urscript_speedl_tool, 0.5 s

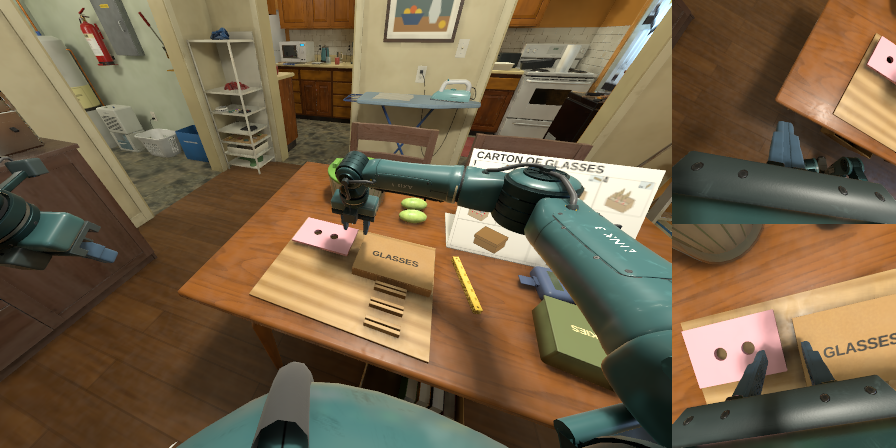R 57 417 484, 10 97 23, 93 -1 -36, 48. L -400 290 262, 2 91 42, 100 0 -5, 0. Base. Head -9 40. Camera 1273, 0 64 77, 100 0 0

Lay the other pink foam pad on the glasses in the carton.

speedl(in_tool([-0.011, -0.178, 0.044, 0.02, 0.14, -0.05]), a=5) # right
rq_move(145) # right
speedl(in_tool([0.000, 0.000, 0.000, 0.00, 0.00, 0.00]), a=5) # left
rq_move(255) # left
set_base([0.000, 0.000, 0.000])
set_head([0.00, 0.00])
